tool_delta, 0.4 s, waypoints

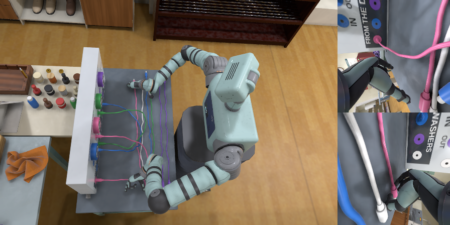R -49 1380 849, -6 76 65, -99 0 -10, 14, tips 14 21 91, 14 58 92, 5 36 63. L -9 1347 186, 3 75 -66, 100 0 5, 55, tips 13 7 104, 13 -85 105, 5 -37 62. Base. Camera 1382, 11 90 43, 99 -12 0

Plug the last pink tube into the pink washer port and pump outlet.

R500500501500500500501t502500500i500499500m500499500 L520521494487500486499t501500500i500500500m500500500 B500500500
